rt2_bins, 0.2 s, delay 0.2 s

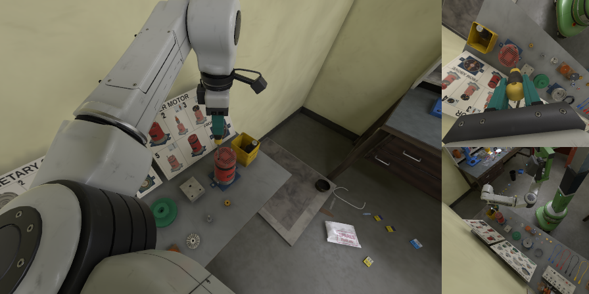R 833 161 343, 0 0 -100, -99 14 0, 31. Base. Head -6 52. Camera 517 187 651, 61 -6 -79, -10 -99 0

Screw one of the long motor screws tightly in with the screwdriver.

0 127 129 128 128 128 41 197 128 128 128 128 128
